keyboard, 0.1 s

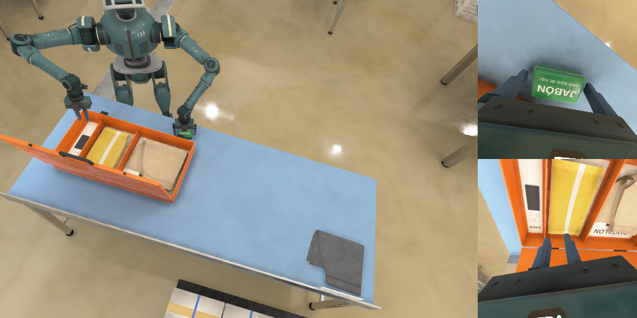R -621 1328 919, 2 97 -26, 100 0 9, 26. L -121 1570 1035, 1 100 0, 100 -1 7, 110. Base. Camera 1599, 12 87 48, 99 -14 0

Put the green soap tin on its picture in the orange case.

-
